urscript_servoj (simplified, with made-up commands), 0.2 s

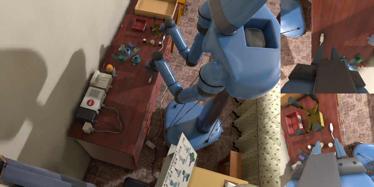R joints 42 -2 133 -13 -106 54, 329 -508 134, 16 -44 -88, -96 15 -25, 46. L joints -50 17 104 -9 -111 126, 408 -127 95, 22 -4 -97, 96 -17 22, 30. Torso joints 630. Base. Camera 328 824 1470, 8 -48 -87, -99 -12 -3
right: servoj([0.7287, -0.0301, 2.3241, -0.2336, -1.8493, 0.9412])
right: rq_move(131)
left: servoj([-0.8676, 0.3050, 1.8115, -0.1496, -1.9361, 2.1922])
left: rq_move(175)
set_torso([0.630])
set_base([0.000, 0.000, 0.0000])

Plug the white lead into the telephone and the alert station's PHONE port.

right: servoj([0.7181, -0.0295, 2.3251, -0.2412, -1.8519, 0.9469])
left: servoj([-0.8608, 0.3031, 1.8130, -0.1450, -1.9345, 2.1880])
set_base([-0.011, -0.014, -0.0017])
